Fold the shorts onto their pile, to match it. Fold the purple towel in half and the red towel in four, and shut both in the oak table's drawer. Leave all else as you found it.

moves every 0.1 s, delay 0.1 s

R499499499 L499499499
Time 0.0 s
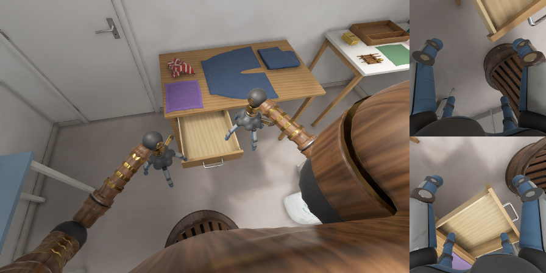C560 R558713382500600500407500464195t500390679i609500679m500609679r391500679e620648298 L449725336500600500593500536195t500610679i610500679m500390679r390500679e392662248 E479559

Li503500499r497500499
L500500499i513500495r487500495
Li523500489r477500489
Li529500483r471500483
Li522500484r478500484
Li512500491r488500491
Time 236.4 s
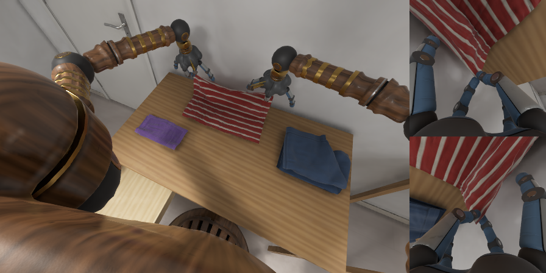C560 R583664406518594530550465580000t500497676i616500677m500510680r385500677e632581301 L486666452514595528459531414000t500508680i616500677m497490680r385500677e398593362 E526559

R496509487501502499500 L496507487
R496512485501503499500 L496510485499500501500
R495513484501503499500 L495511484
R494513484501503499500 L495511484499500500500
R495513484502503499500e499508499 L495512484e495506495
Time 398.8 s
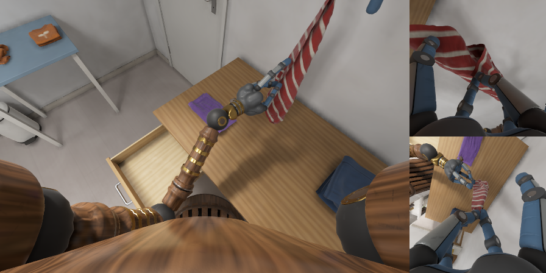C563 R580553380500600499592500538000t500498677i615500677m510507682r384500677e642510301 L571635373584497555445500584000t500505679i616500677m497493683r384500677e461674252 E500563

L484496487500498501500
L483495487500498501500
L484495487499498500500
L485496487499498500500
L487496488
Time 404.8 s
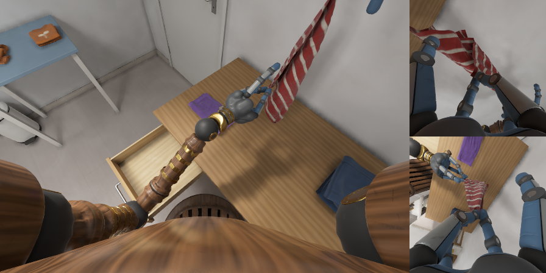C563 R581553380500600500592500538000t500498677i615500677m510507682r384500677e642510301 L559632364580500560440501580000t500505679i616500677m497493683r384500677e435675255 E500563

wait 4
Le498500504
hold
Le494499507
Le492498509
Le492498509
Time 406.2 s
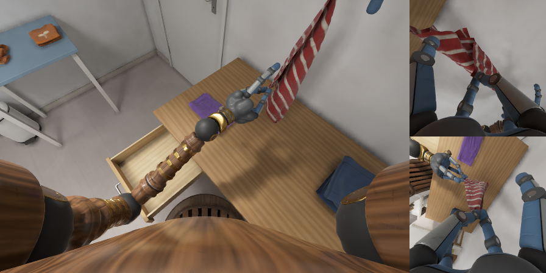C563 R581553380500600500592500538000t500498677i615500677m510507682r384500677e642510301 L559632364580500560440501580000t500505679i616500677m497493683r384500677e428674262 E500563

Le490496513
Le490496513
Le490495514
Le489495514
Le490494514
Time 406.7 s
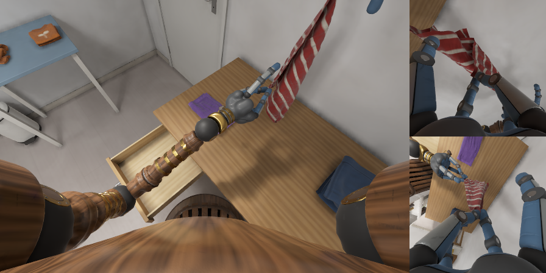C563 R581553380500600500592500538000t500498677i615500677m510507682r384500677e642510301 L559632364580500560440501580000t500505679i616500677m497493683r384500677e422672269 E500563

Le490494515
Le490494515
Le490494515
Le490493515
Le491493516
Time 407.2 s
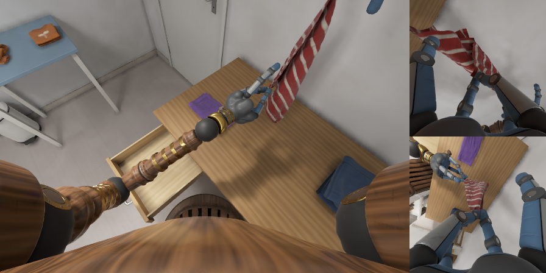C563 R581553380500600500592500538000t500498677i615500677m510507682r384500677e642510301 L559632364580500560440501580000t500505679i616500677m497493683r384500677e417669276 E500563

Le491493516
Le491492516
Le491491515
Le492491515
Le492491516
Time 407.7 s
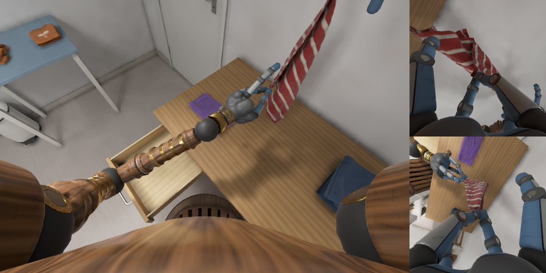C563 R581553380500600500592500538000t500498677i615500677m510507682r384500677e642510301 L559632364580500560440501580000t500505679i616500677m497493683r384500677e411665284 E500563

Le492491517
Le492490517
Le492489517
Le492488517
Le493488517
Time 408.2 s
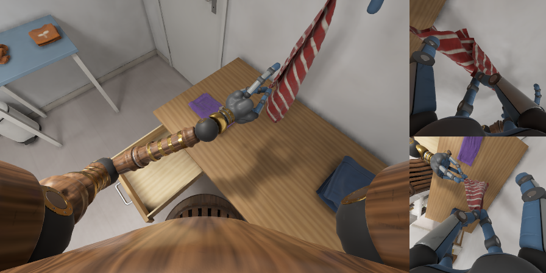C563 R581553380500600500592500538000t500498677i615500677m510507682r384500677e642509301 L559632364580500560440501580000t500505679i616500677m497493683r384500677e407660292 E500563

Le493488517
R500499499 L499498499500500501500
R501499500 L499497498499500502500
R503499501500499500500 L499495498498500503500
R505499503501498500500 L499494498497500505500
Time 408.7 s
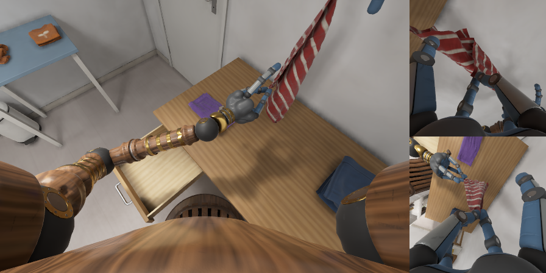C563 R581553380500600499592500538000t500498677i615500677m510507682r384500677e643510301 L560632364580501560440500580000t500505679i616500677m497493683r384500677e404654300 E500563

R506499504501498500500 L500493497496500506500
R507499504500498500500 L500491498495500507500
R507499504500498499500 L500490497495500507500
R507498504500498499500 L500490496495500507500
R506498503 L500490496495500507500
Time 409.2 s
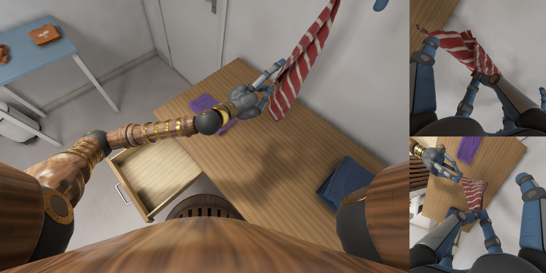C563 R585553383500600500591500542000t500498677i615500677m510507682r384500677e643512301 L560628363579515559440500580000t500505679i616500677m497493683r384500677e404644314 E500563

R506499502500498500500 L499490496495499507500
R506499503501498500500 L499490496495499507500
R506499503501498499500 L499490496495500507500e507474526
R504499502500498499500 L499490496495500507500e507473525
R503499501500498500500 L498489496495500507500
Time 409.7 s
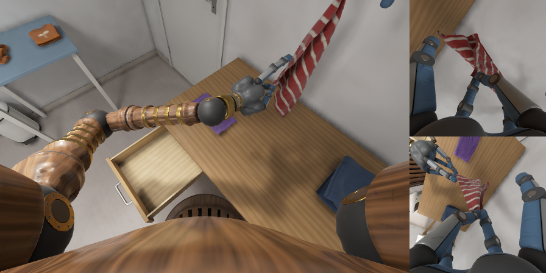C563 R590553386500600500589500545000t500498677i615500677m510506682r384500677e644513301 L560624361576531558439500580000t500505679i616500677m497493683r384500677e407631327 E500563

R503499500500498500500 L498489497495500507500
R503499500500498500500 L498490496495500507500
R503498500 L498489495495499507500
R503498500501499500500 L496489495495499507500
R502499499501498499500 L496489494495499507500
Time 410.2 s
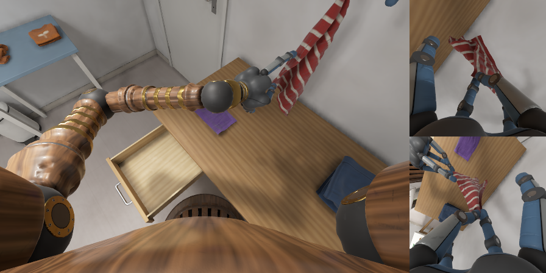C563 R592553387500600500587500549000t500498677i615500677m510506682r384500677e644514302 L559619359570546554439500579000t500505679i616500677m496493683r384500677e412618338 E500563

R501499499500498499500 L495489493495499506500
R501499499 L494488493494499506500
R502499499500499500500 L494488493494499507500
R502499499500498500500 L494488492495499507500
R502499499 L494488491495499507500
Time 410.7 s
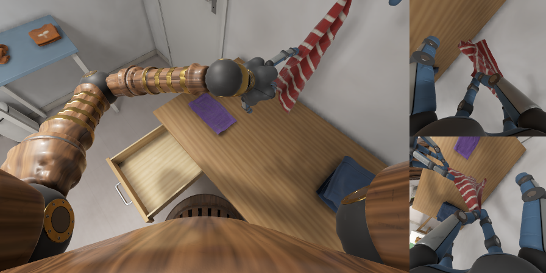C563 R594553387500600500586499551000t500498677i615500677m510506682r384500677e645515301 L556614356562560550437501578000t500505679i616500677m496493683r384500677e418607345 E500563

R501498499500499500500 L493488490495499507500
R500498499500498500500 L493488490495500507500e509475510
R500499499 L492488491495499507500e506469511
R500499499500499500500 L492488491494499507500e507473509
R500499498500498500500 L493488490494499507500e509480507
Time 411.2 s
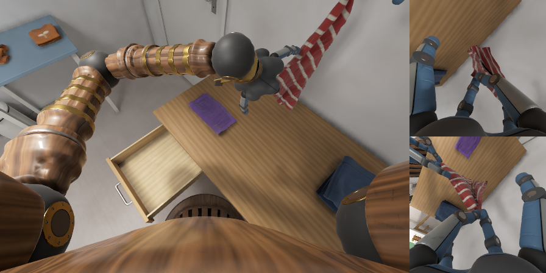C563 R595553388500600500584500554000t500499677i615500677m510506682r384500677e645515302 L552608351553572545436500577000t500505679i616500677m496493683r384500677e423593351 E500563

L493489491495499507500e509483506
R499500498500499501500 L492488491495500507500
R499501497499498501500 L492488490494500506500
R499502497498498502500 L491487490494500506500
R498503497 L491487491494500507500e506477504
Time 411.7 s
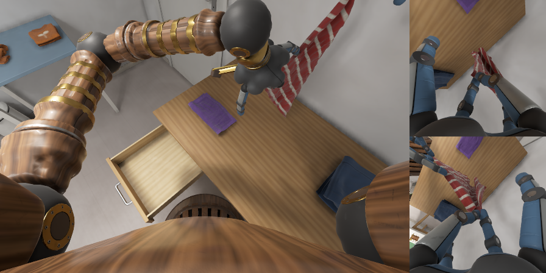C563 R596554387499600499582501557000t500499677i615500677m510506682r384500677e646516302 L548602346543582537435500576000t500505679i616500677m496493683r384500677e428583354 E500563

R498504497499499502500 L491487490495500507500e500467505
R498505496499498502500 L490487490495500507500e498468504
R497506495498498502500e501505503 L489487489494500507500e499472502
R497506495e502504503 L489487489494500507500e498469501
R496507495499499501500e502507504 L489488489494500507500e495464499
